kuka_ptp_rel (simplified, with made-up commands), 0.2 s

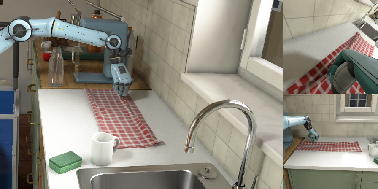R joints -77 23 19 56 -17 66 65, 455 778 31, -27 0 -96, 91 33 -26, 0, tips 25 52 96, 20 57 148, 7 52 88, -12 47 79, -27 46 71. Camera 2249 284 711, -89 30 -34, 28 95 11

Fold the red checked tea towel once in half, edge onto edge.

PTP_REL {A1 0.00, A2 -0.45, A3 0.57, A4 0.78, A5 -0.13, A6 -0.86, A7 0.30}
